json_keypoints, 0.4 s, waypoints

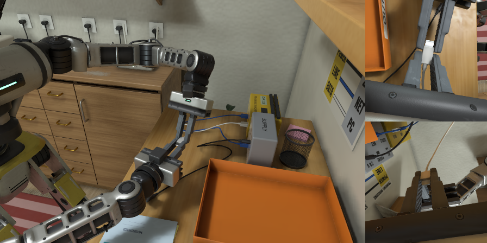R 469 181 117, 9 100 0, -100 9 0, 15. L 471 210 124, -4 -45 -89, -100 8 0, 15. Base. Camera 695 -318 552, -33 77 -55, 92 40 1
{"right": {"points": [458.2, 61.4, 117.2, 485.8, 179.4, 117.4, 451.2, 182.4, 117.3]}, "left": {"points": [475.0, 263.4, 231.0, 453.4, 210.9, 123.8, 488.1, 208.1, 123.9]}, "base": [0.0, 0.0, 0.000]}

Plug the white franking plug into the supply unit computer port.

{"right": {"points": [457.4, 61.1, 117.5, 490.5, 178.7, 117.8, 444.9, 182.6, 117.5]}, "left": {"points": [475.3, 265.2, 231.5, 460.9, 211.3, 124.8, 480.8, 209.7, 124.8]}, "base": [0.2, 0.0, -0.001]}
